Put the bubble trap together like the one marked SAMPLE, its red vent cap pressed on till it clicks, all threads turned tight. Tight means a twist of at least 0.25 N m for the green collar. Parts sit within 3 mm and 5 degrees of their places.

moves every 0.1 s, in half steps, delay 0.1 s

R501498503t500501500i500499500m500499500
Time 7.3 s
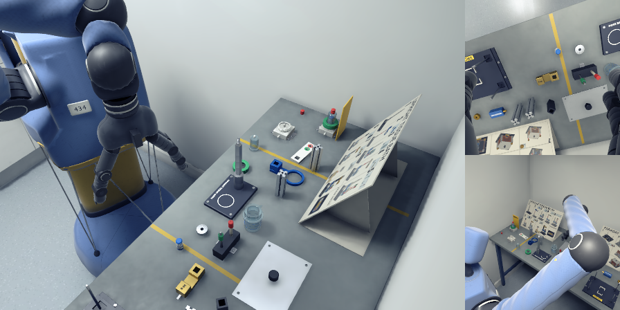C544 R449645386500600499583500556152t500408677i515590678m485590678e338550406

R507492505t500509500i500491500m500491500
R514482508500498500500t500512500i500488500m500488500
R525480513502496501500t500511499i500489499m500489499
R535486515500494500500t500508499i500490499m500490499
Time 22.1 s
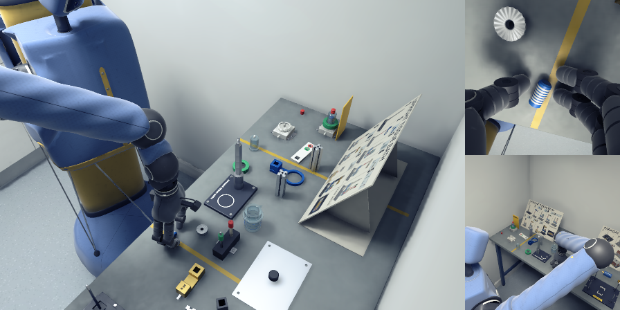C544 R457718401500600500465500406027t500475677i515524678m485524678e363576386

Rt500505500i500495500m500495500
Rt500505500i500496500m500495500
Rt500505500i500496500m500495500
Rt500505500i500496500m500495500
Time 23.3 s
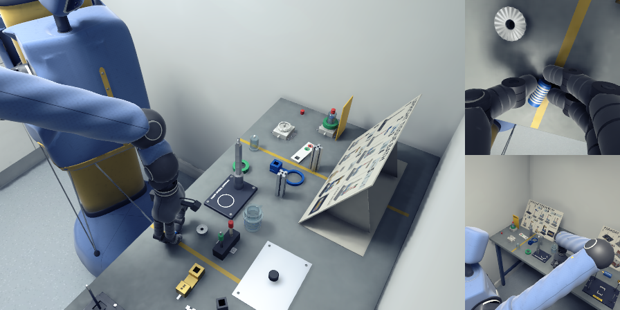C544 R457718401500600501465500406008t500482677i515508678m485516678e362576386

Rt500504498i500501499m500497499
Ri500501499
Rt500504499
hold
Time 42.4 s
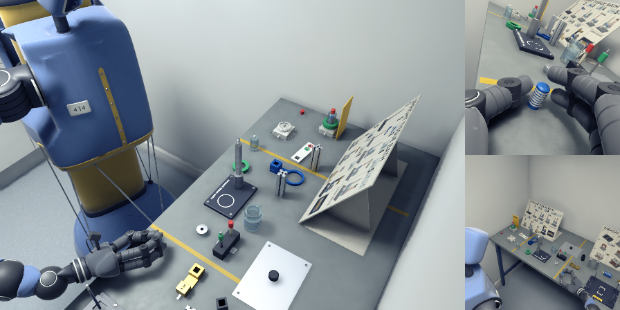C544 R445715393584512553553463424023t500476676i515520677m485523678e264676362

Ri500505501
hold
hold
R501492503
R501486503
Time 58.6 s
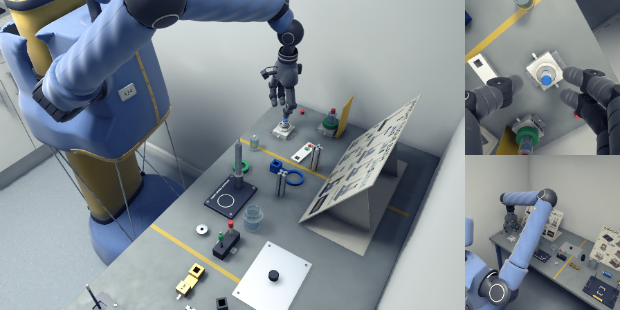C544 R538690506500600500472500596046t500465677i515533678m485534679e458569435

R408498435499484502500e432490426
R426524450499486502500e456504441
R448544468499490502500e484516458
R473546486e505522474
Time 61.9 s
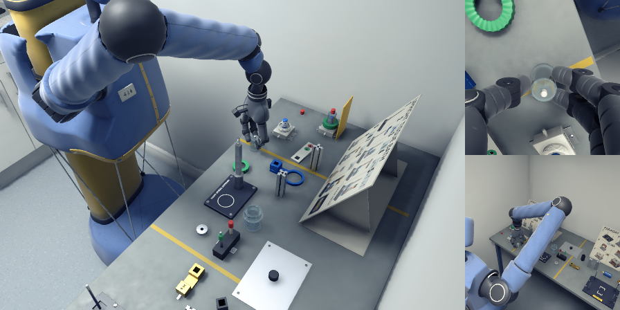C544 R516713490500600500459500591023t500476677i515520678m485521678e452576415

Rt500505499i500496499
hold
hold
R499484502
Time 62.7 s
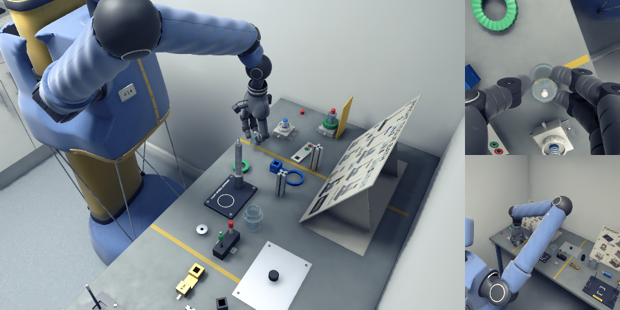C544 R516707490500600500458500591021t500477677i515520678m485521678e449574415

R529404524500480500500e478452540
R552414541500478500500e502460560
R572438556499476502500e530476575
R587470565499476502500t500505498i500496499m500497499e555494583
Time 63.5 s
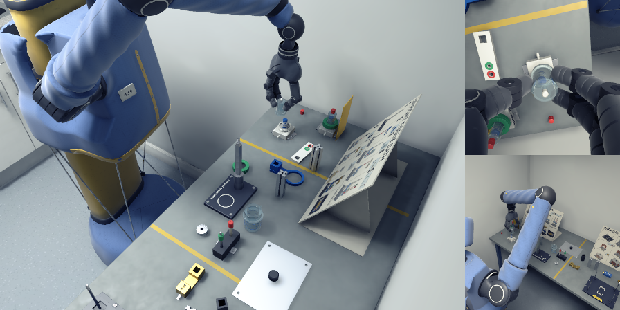C544 R540687507499600500435499576021t500477676i515520678m485521678e457565440

R516526514i500495498
R504516506
hold
R499498502
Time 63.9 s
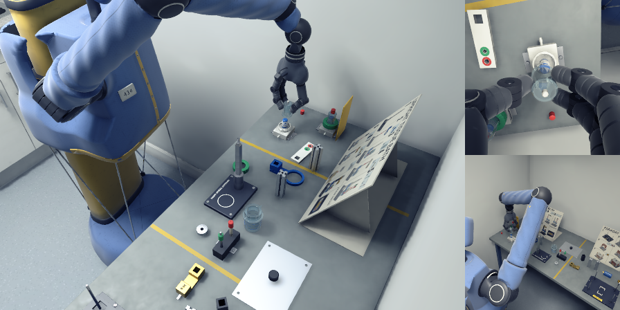C544 R545692510499600499433500574020t500477676i515519678m485521678e462568444

hold
R497502501
R493514501
R491530500
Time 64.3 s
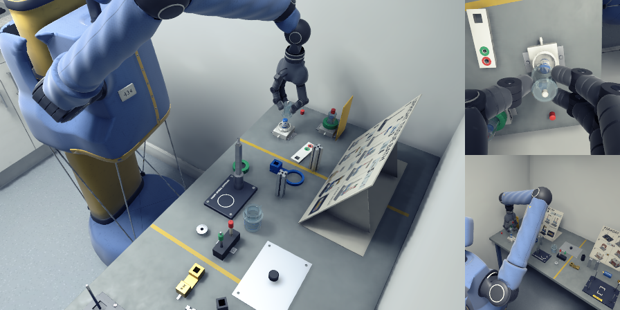C544 R545693510500600499433500574020t500477676i515519678m485521678e462568444

R493544501
R497550501e523526493
R499540502e519522496
R498524504e512516497
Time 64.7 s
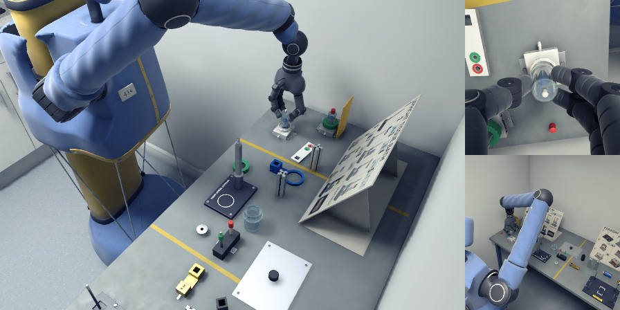C544 R544702510500600499433500574020t500477676i515519678m485521678e466572442

R497514503e508512497
R498512504e508510497
Re507508499
hold
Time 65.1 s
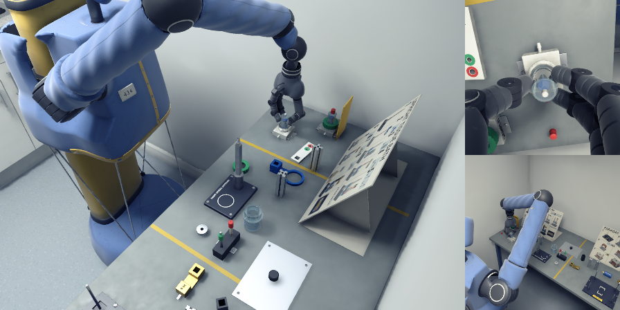C544 R544705510500600500433500574020t500477676i515519678m485521678e467574442

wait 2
Rt500503499i500498499m500498499
Rt500501500i500499500m500499500
Rt500498500i500501500m500502500
Rt500497500i500503500m500503500
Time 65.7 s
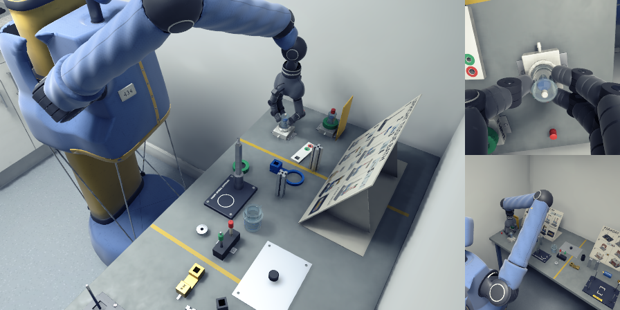C544 R544705510500600500433500574021t500477676i515520678m485522678e467575442

Rt500496500i500504500m500504500
Rt500494500i500508500m500506500
Rt500496500
Rm500503500
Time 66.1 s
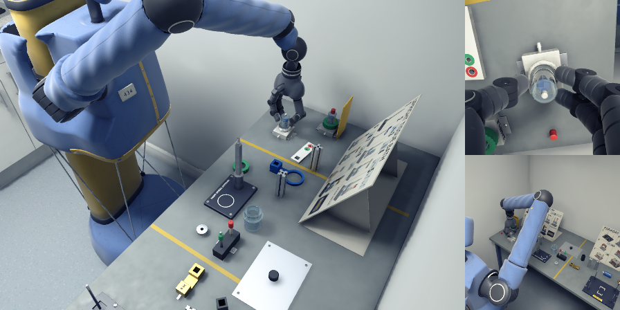C544 R544706510500600500433500574032t500471677i515525678m485527678e467575442

R499498502
hold
R499490502t500491500i500508500m500508500
R499474502t500485500i500515500m500515500
R499458502t500486500
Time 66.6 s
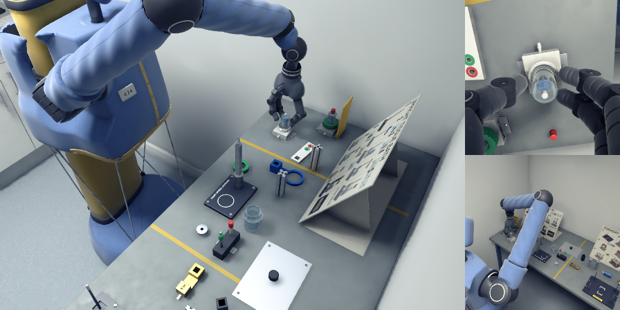C544 R544705510500600499433500574038t500469677i515530678m485530678e467575442

R498448504
R491438496e471470500
R480430480e456462487
R459436455500498500500e442464463
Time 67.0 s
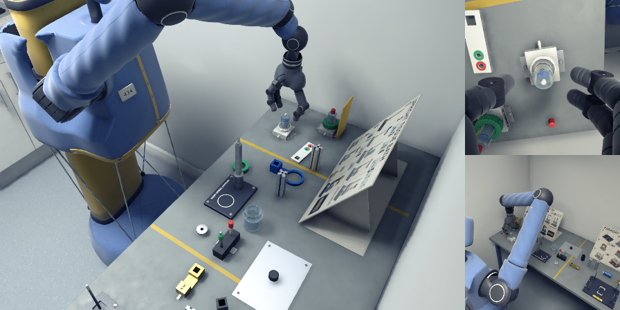C544 R543693509500600499433500574065t500455677i515543678m485543678e460567441

R435456430500496500500e432470437
R421476412499494502500e424480420
R416490408e424488416
R415500410499496502500e423494418
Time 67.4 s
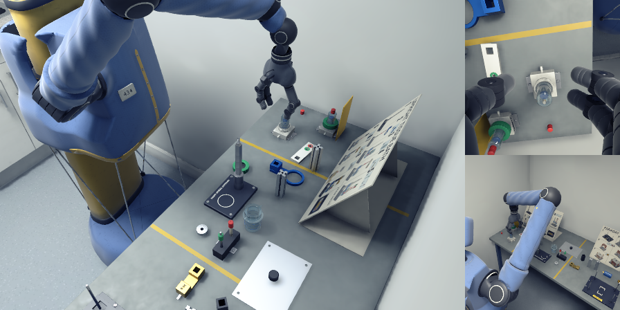C544 R529686494500600500431501572065t500455677i515543678m485543678e444562426

R416508413499494502500e423498418
R418522413499494502500e429508423
R423542418499496502500e441518426
R438558433499496502500
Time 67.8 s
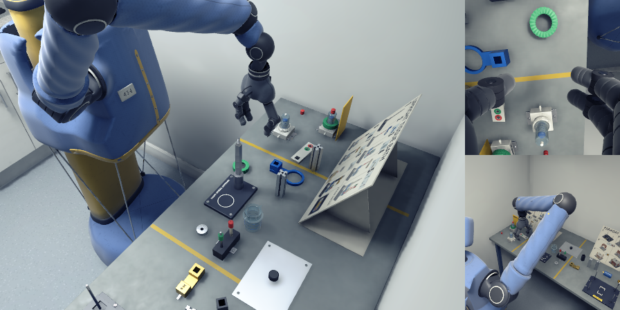C544 R514688477500600500429500570065t500455677i515543678m485543678e431562413

R458568457
R478566479
R492550494e519524487
R496528500
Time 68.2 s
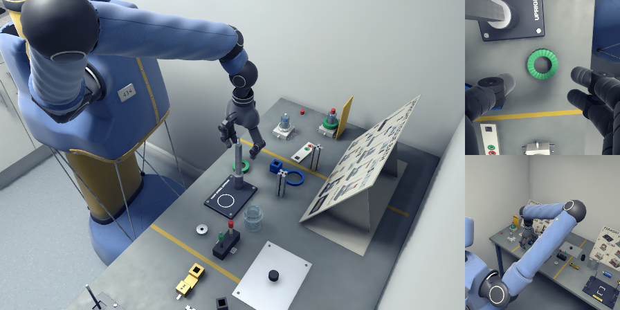C544 R505701466500600500427500569066t500455677i515543678m485543678e428568402

hold
hold
hold
hold
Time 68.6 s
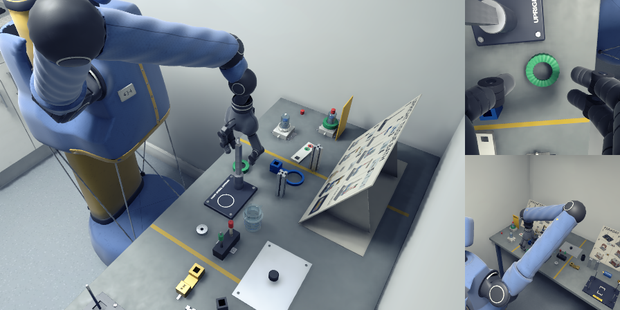C544 R504705466500600500427500569066t500455677i515543678m485543678e429570402

hold
R501514503t500503500i500497500m500497500
R502530501t500507499i500495499m500495499
R500546500t500503500i500497500m500497500
R499550502t500508499i500494499m500494499e527528492
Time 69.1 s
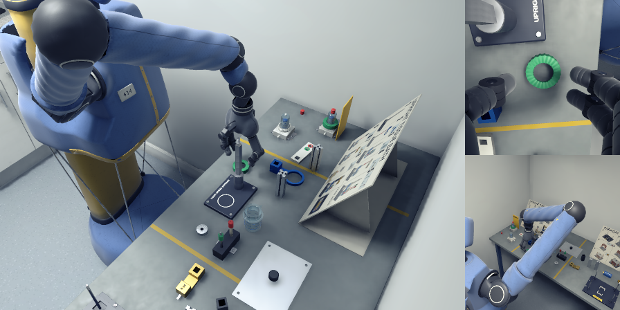C544 R505709466499600500427500569058t500459676i515540678m485540678e432573401

R498544504t500499501i500500501m500500501e524522495
R498530504i500501500
R499514502
Rt500498500m500501500
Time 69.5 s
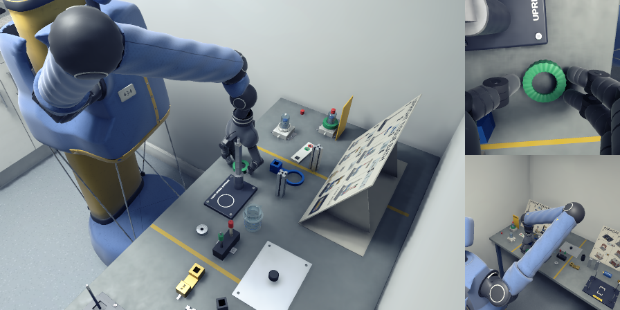C544 R505718466499600500427500569057t500460677i515539678m485539678e436576400

hold
hold
Rt500505500i500496500m500495500
Ri500495500
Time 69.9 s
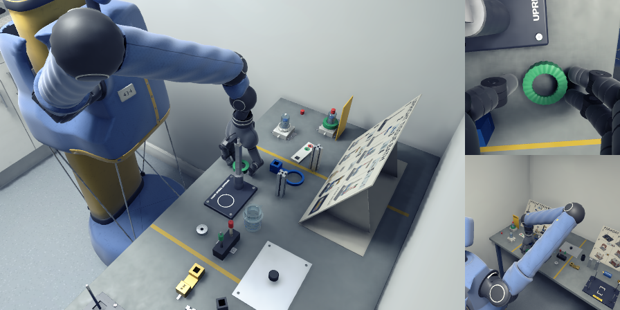C544 R505718466500600500427500569059t500459677i515540678m485540678e436576400

Rt500505500m500495500
Rt500505500i500495500m500495500
Rt500506500i500495500m500495500
Rt500501500m500499500
Rt500504499i500498500m500498499
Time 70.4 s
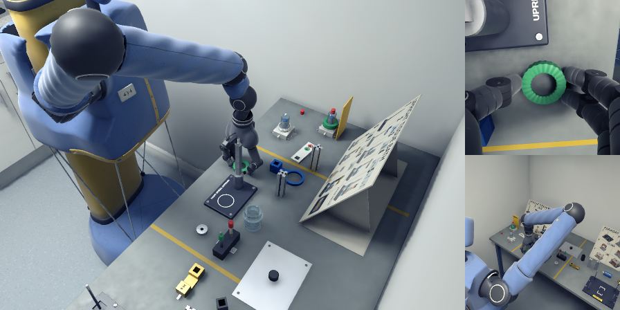C544 R505718466500600500427500569047t500464677i515534678m485534679e436576400

Rt500508498i500495499m500494499
Rt500513496i500492498m500491498
Rm500490498
Rt500513497i500490498m500490498
hold
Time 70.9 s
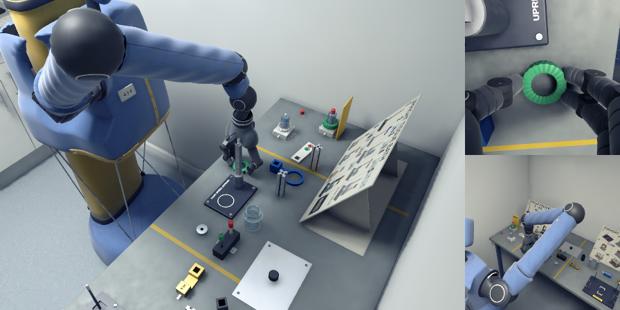C544 R505718466500600500427500569045t500466676i515534678m485533678e436576400

hold
R498482504
R498464504
R502442505
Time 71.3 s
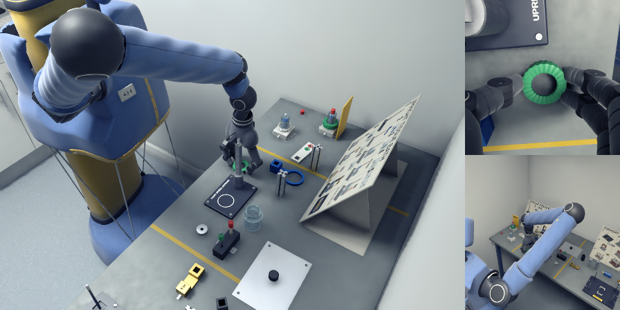C544 R505717466500600500427500569045t500466677i515534678m485533678e436576400

R505426509e470466513
R515410520500498500500e473456527
R524404530500492500500
R529420539500474500500
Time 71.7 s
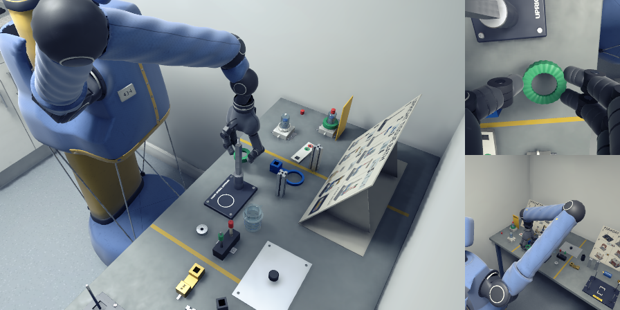C544 R506703468500600500427500568045t500466677i515534678m485533678e429568403

R532442541500454500500
R532462541500440500500e516472549
R530472540500436500500e519476550
R530478542500436500500e520480548
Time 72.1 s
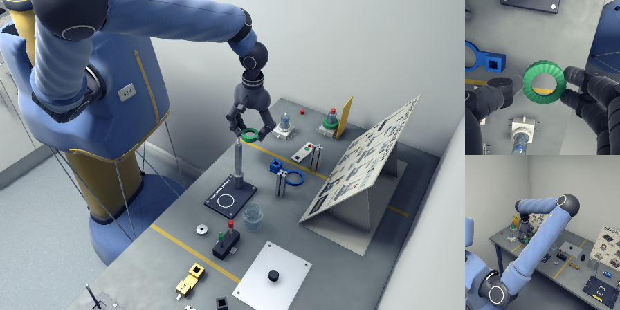C544 R512690475500600500411500545045t500466677i515534678m485533678e430561413

R531484542500436500500e524486545
R533488545501436498500e525488546
R533492543501436498500e525488546
R531494542501438498500e525490546
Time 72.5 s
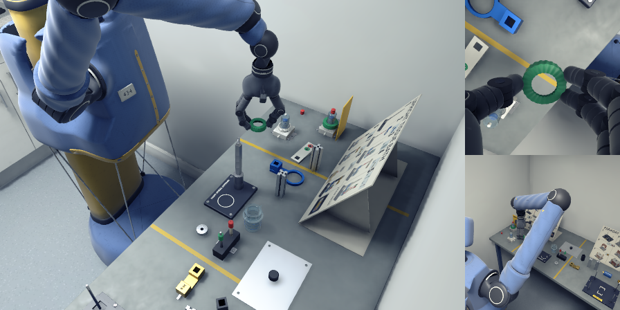C544 R520686485500600500400500494045t500466677i515534678m485533678e436556426

R533496545500438500500e527492547
R533496545501436498500e528492550
R533498543501436498500e526492549
R531498542503436499500e524494550
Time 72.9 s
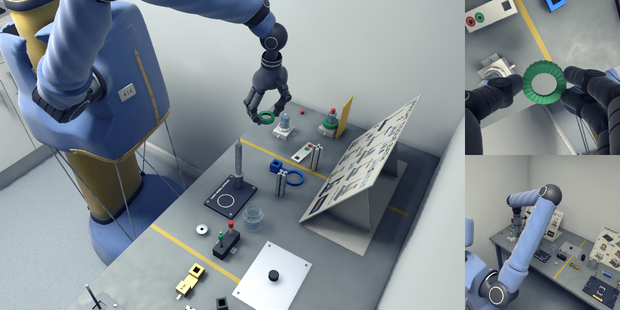C544 R526686492499600499411499455045t500466677i515534678m485533678e440554435

R533500545502436501500
R533500545501436498500
R534502546501438498500
R536504547501444498500
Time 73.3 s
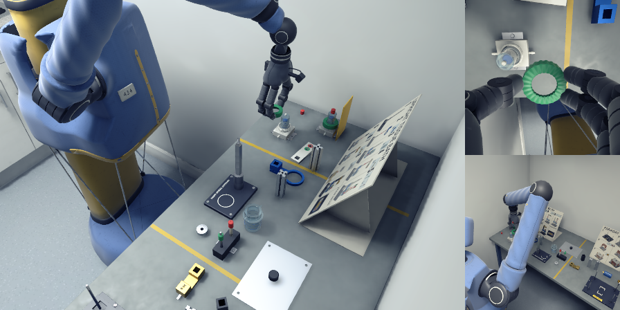C544 R534687502499600500445499417045t500466677i515534678m485533678e446553449

R539508550501454498500
R530514542500474500500
R518518528500490500500
R507512514
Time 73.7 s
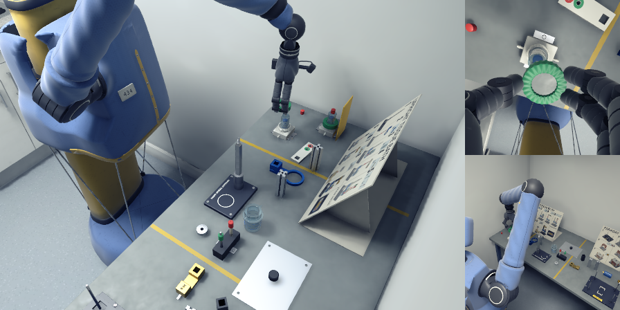C544 R541689511499600499470499405045t500466677i515534678m485533678e452555458

hold
hold
hold
hold
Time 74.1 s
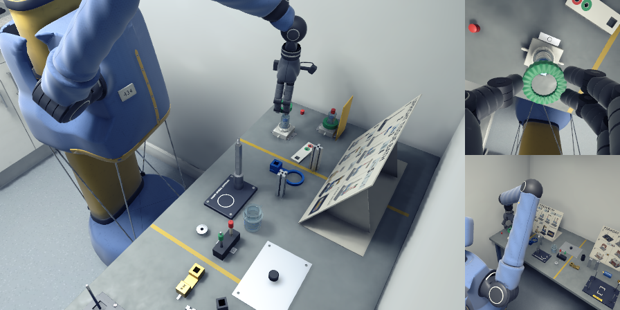C544 R542690512499600500470499405045t500466677i515534678m485533678e453555458

R506510501
R513524499
R512534499e524518504
R504534502
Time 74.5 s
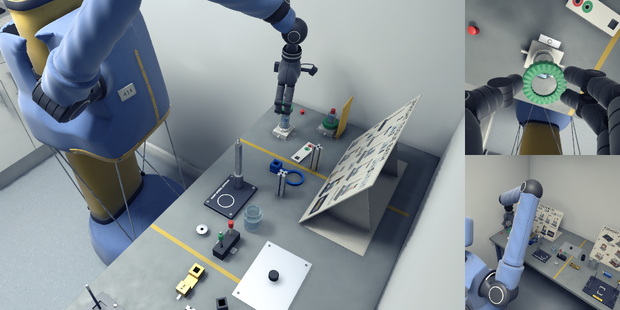C544 R544694511499600500470500405045t500466677i515534678m485533678e456557458

R499528502
R497524501
R499524502
R498526504
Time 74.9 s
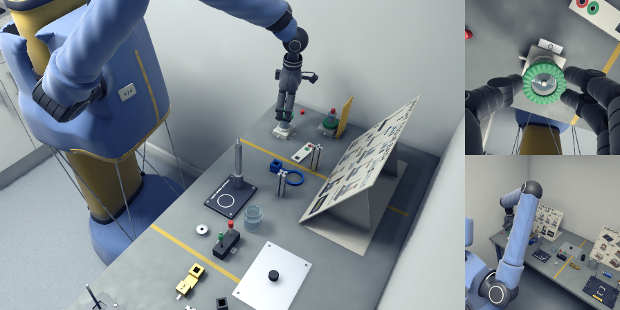C544 R544700511499600500470499405045t500466677i515534678m485533678e458560458

R498526504
R499524502
R499522502
R499524502
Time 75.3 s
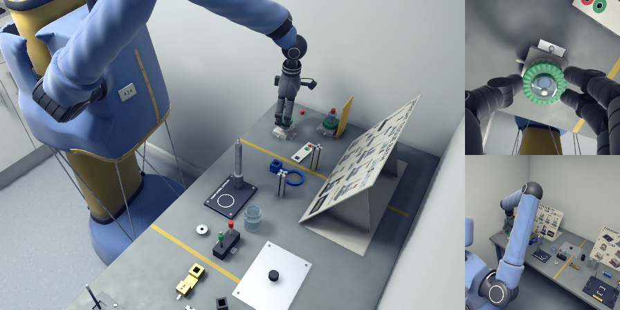C544 R544705511499600500470499405045t500466677i515534678m485533678e461562458

R499524502
R499522502
hold
R498502504
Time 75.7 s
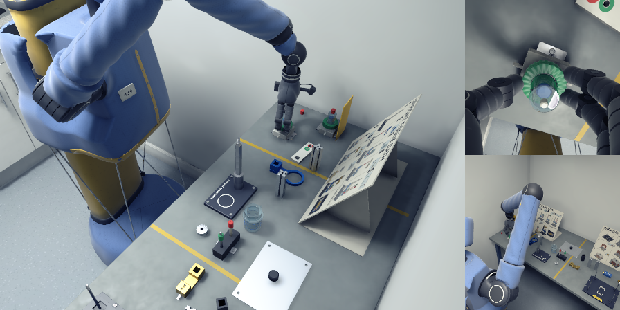C544 R544711511499600500470500405045t500466677i515533678m485533678e464564457

hold
R499502502
R499502502500504500500t500514496i500488497m500488497
R499502502500526500500t500516495i500487496m500487496
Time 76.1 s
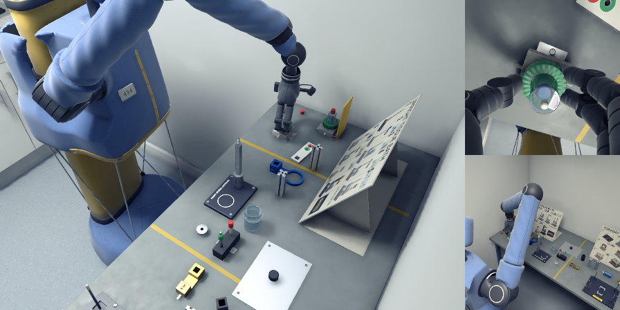C544 R544710511500600499470499405045t500466677i515533678m485533678e464564457

R499502502500552500500t500517495e510518478
R499502502500578500500m500487497
R499500502498596499500i500487497
R499500502498606499500e520536459
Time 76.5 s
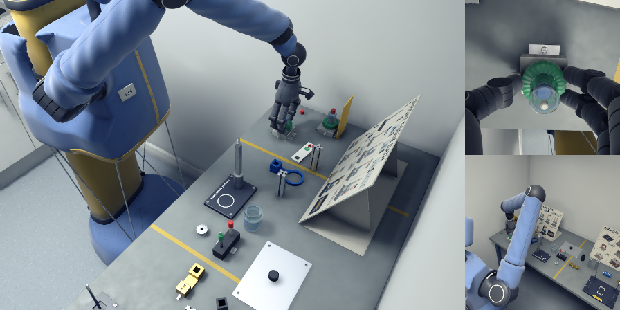C544 R544711511500600500434500425044t500466676i515533677m485532677e465567453

R499502502500608500500
R499502502500608500500e522540461
R499500502499608502500
R499500502497608501500
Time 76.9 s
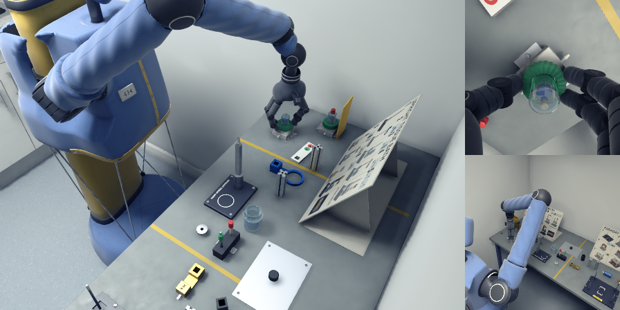C544 R544711511500600500400500502044t500466676i515533677m485532678e469576443

R497502501497608501500e519540471
R497502503497608501500
R497500503500608500500e518538473
R497502503500608500500
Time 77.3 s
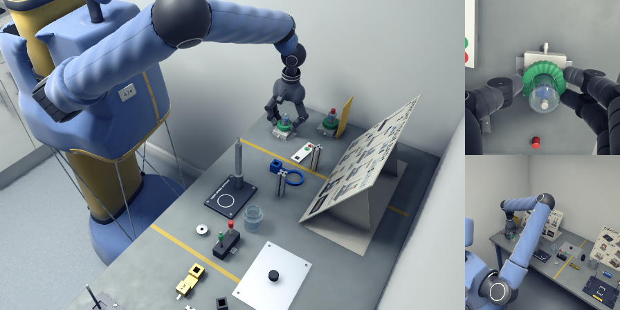C544 R544711511500600500423500564044t500466676i515533678m485532678e471582438

R497502503499608502500
R498500504499604502500e517540481
R498502504497602501500
R497500503497602501500e515536485
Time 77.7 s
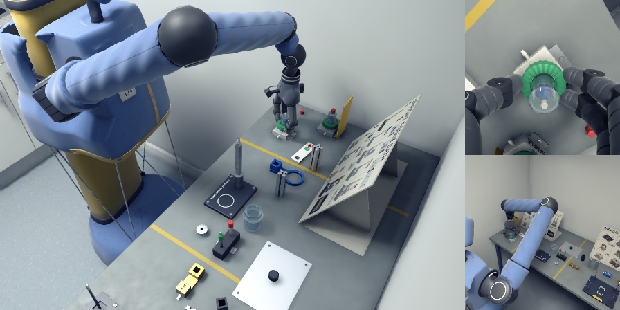C544 R544711511500600500488500599044t500466676i515533678m485532678e474589432

R498502504499602502500
R498500504500602500500e514536482
R498500504500602500500
R498502504499602502500e514532489
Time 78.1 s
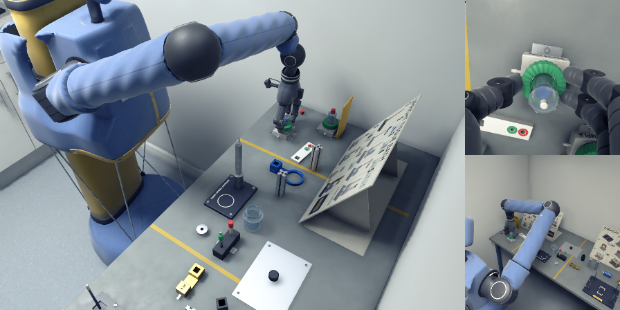C544 R544711511500600500564500577044t500466676i515533678m485532678e477597428

R498500504499602502500t500516496m500488498
R498500504497592501500t500508498i500494499m500494499e505506502
R498500504499578502500t500499500i500501500m500500501e491468520
R498500504499552502500t500498500i500502500m500502500e488458523
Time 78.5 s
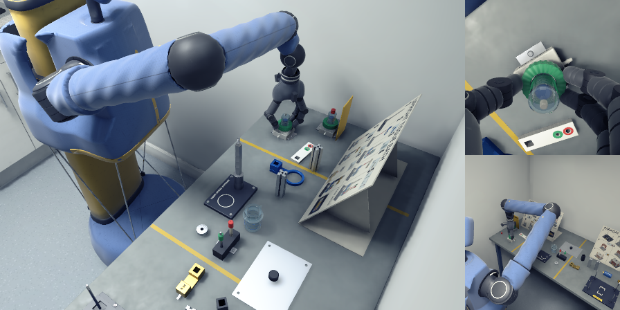C544 R544711511500600500596500528045t500465677i515533678m485532678e478600427

R498500504500524500500t500498500i500503500m500503500
Rt500497500i500504500m500503500
Rt500497500m500503500
Rt500497500i500502500
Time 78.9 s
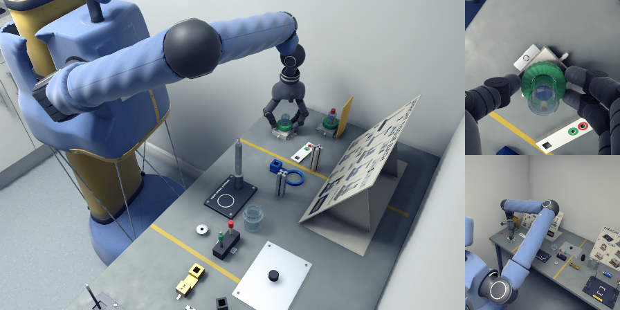C544 R544711511500600500599500511052t500462677i515537678m485536678e477595429

R499498502500482500500i500501500m500502500
R499498502500456500500m500502500e496486509
R499498502500430500500i500501500
R499496502500412500500e490474517
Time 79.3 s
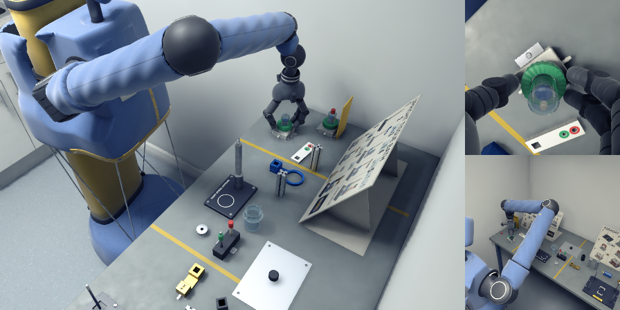C544 R544711511499600500592501538056t500460677i515538678m485538678e476592431

R499496502501402498500
R499498502501398498500e488468521
R501498503501396498500
R501498503500394500500e488466527
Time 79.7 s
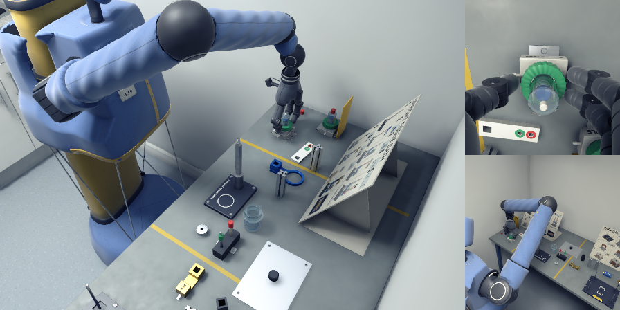C544 R544711511500600500552500585056t500460677i515539678m485539678e474587434

R499498502500394500500
R499498502500394500500e487468529
R501496503502394501500
R501498503502394501500e487468534
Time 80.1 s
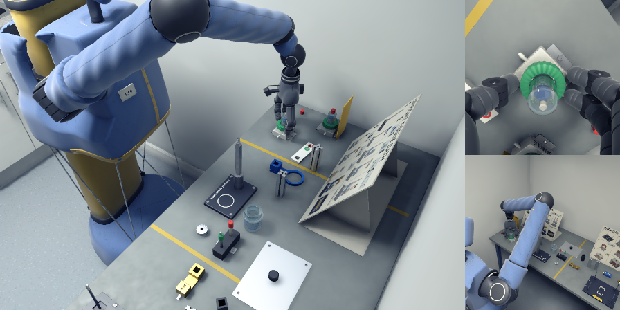C544 R544711510500600499478501598056t500460677i515539678m485539678e471579440

R501498503501394498500
R498498504501394498500
R498496504501394498500e488470536
R501498503500394500500
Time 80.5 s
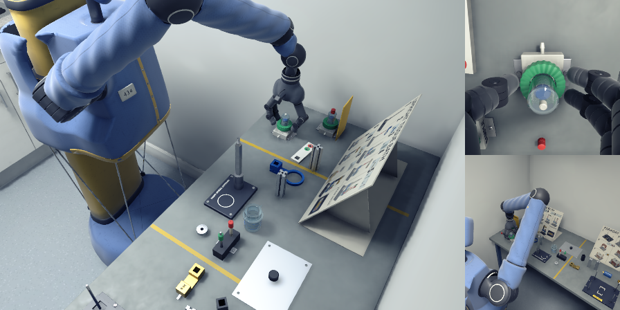C544 R544711511500600500412500547056t500460677i515539678m485539678e467570449

R500498504500394500500e487470544
R498498504502394501500
R498498504503392499500e485472544
R499498502503390499500
